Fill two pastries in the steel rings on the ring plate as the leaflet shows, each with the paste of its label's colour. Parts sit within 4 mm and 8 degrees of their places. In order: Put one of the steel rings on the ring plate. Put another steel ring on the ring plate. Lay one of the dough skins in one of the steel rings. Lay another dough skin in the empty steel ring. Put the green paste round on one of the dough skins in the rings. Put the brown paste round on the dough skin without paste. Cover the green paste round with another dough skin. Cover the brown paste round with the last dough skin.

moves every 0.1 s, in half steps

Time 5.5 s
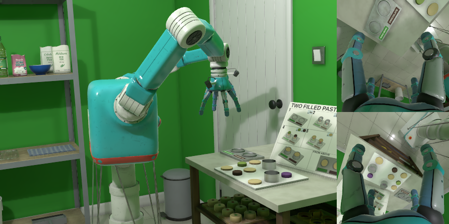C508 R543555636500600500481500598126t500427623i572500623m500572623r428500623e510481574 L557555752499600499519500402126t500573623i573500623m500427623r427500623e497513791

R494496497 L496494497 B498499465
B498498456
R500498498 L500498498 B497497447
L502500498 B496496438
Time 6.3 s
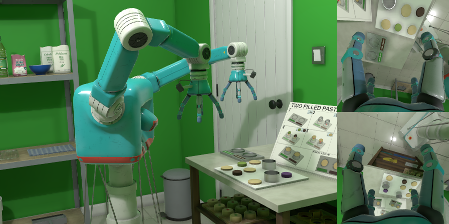C508 R520554608501600500516500599126t500427623i572500623m500572623r428500623e471481561 L574555711499600500484499401126t500573623i573500623m500427623r427500623e529513771

B497485414
L500498498 B497483416
B498480420
B498478425
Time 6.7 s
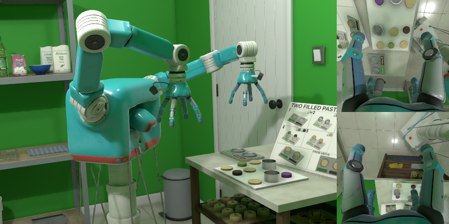C508 R501554594501600500538500592126t500427623i572500623m500572623r428500623e443481560 L578555682499600500462500408126t500573623i573500623m500427623r427500623e548513751

B498475435
B499473444
B499471455
B499469470
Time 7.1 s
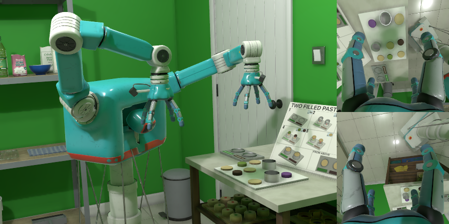C508 R488554586501600500552500585126t500427623i572500623m500572623r428500623e423481563 L577555662499600500448500415126t500573623i573500623m500427623r427500623e560513732

L500498504 B499468477
B499467488
R498498501
R499496503 L498496504
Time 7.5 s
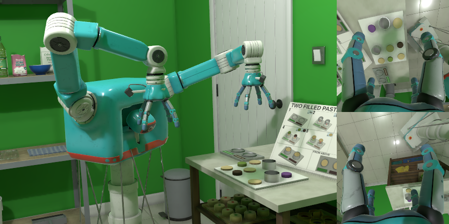C508 R486554585500600500555500584126t500427623i572500623m500572623r428500623e419481564 L577555658499600500445500416126t500573623i573500623m500427623r427500623e563513728

hold
hold
R498498501
hold
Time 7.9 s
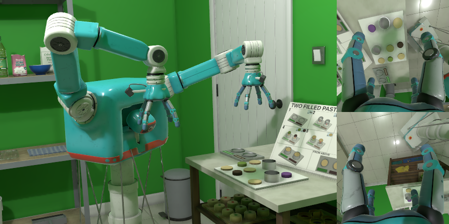C508 R486554585500600500555500584126t500427623i572500623m500572623r428500623e419481564 L577555658499600500445500416126t500573623i573500623m500427623r427500623e563513728

hold
B500500500 E508496
E531486
E563470
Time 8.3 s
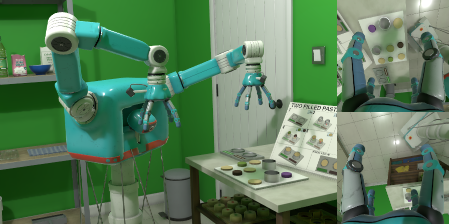C508 R487555585500600500555500584126t500427623i572500623m500572623r428500623e419481564 L578555658499600500445500416126t500573623i573500623m500427623r427500623e563513728

L497496502 E595455
E617444
E625441
E616446
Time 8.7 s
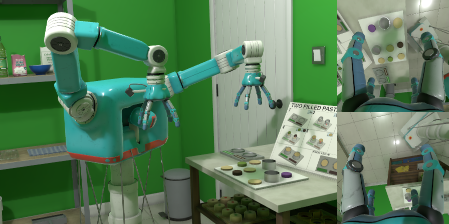C508 R486554585500600500555500584126t500427623i572500623m500572623r428500623e419481564 L577555658499600500445500416126t500573623i573500623m500427623r427500623e563513728

E591458
E555474
hold
hold
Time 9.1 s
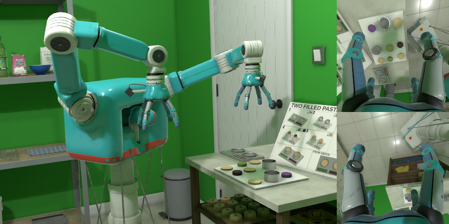C508 R486554586500600500555500584126t500427623i572500623m500572623r428500623e419481564 L577555658499600500445500416126t500573623i573500623m500427623r427500623e563513728

hold
hold
hold
hold
